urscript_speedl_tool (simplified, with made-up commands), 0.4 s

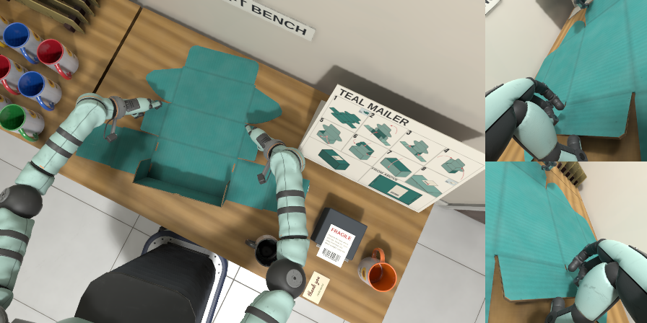R 31 1063 182, -8 99 11, -57 -14 81, 25, tips 12 13 90, 14 66 91, 5 37 62. L -300 1065 273, 12 99 6, -91 13 -40, 24, tips 12 -14 90, 13 -66 91, 6 -36 62. Base. Camera 1090, -1 99 11, 100 1 0

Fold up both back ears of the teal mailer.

right: speedl(in_tool([0.010, 0.013, -0.019, 0.00, 0.00, 0.00]), a=5)
right: rq_move(183)
right: set_thumb([0.006, 0.001, -0.002])
right: set_index([0.000, 0.000, 0.000])
right: set_middle([0.000, 0.000, 0.000])
left: speedl(in_tool([0.007, -0.013, -0.017, 0.00, 0.00, 0.00]), a=5)
left: rq_move(186)
left: set_thumb([0.004, 0.002, 0.002])
left: set_index([0.000, 0.000, 0.000])
left: set_middle([0.000, 0.000, 0.000])
set_base([0.000, 0.000, 0.000])
